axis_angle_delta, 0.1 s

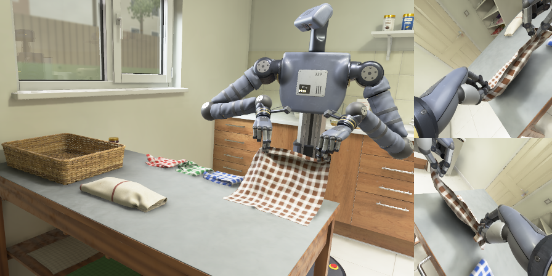R 392 -117 173, 20 6 -98, 94 28 21, 0, tips 20 49 121, 22 59 126, 7 49 123, -11 43 56, -22 42 51. L 432 107 175, 18 -11 -98, -85 48 -21, 0, tips 20 -51 121, 28 -55 126, 5 -39 118, -11 -43 56, -22 -42 51. Base. Camera 1599 169 463, -89 -40 -21, -42 91 4

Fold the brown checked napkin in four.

right position: 0.1 0.0 2.1; rotation: -0.33 -0.80 0.50 0.1; thumb: 0.0 2.6 -1.6; index: -0.2 -2.3 -1.0; middle: -0.2 -1.1 -0.7; ring: 0.0 0.0 0.0; little: 0.1 -0.1 0.1
left position: 0.0 0.1 2.1; rotation: 0.76 -0.39 0.52 0.1; thumb: 0.0 -2.4 -1.6; index: -0.9 2.1 -0.9; middle: 0.0 0.1 -0.2; ring: 0.1 0.1 0.0; little: 0.1 0.1 0.0
base: 0.0 0.0 0.0
